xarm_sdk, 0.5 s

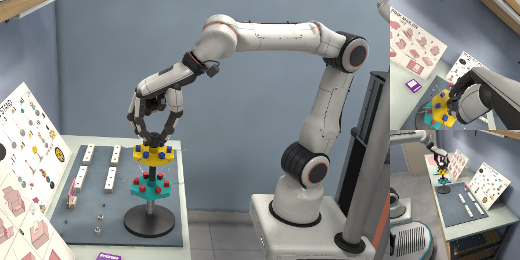R 530 143 279, 2 2 -100, 100 -7 1, 19, tips 22 46 176, 34 84 178, 9 90 177, -14 61 79, -31 60 72. Base. Camera 543 1111 721, -11 -91 -40, -99 8 9
arm.set_servo_cartesian([529.8, 142.8, 279.3, 179.1, -1.1, 86.2])
arm.set_gripper_position(121)
arm.move_thumb(21.9, 46.4, 175.8)
arm.move_index(34.0, 84.4, 178.1)
arm.move_middle(8.8, 89.8, 177.5)
arm.move_ring(-14.1, 61.3, 79.4)
arm.move_little(-31.2, 59.6, 71.8)
base.move(0.0, 0.0, 0.0)

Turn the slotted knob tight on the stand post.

arm.set_servo_cartesian([533.1, 144.1, 278.0, 179.2, -0.5, 45.8])
arm.set_gripper_position(25)
arm.move_thumb(23.9, 64.6, 170.0)
arm.move_index(32.0, 74.4, 174.6)
arm.move_middle(8.1, 81.5, 174.1)
arm.move_ring(-14.3, 61.7, 79.1)
arm.move_little(-30.3, 59.1, 72.6)
base.move(0.0, 0.1, 0.0)
